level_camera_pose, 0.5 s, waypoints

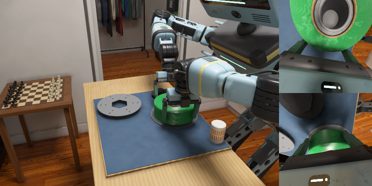R 127 490 885, 3 93 -35, 99 2 13, 110. L 146 486 731, -4 99 14, 99 2 11, 110. Base. Camera 543, -1 46 89, 100 2 0
R532623471503593465599502513110 L537622433496599514599502511110 B500500500

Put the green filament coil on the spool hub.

R532623471503593462599502513110 L537622433495599517599503512110
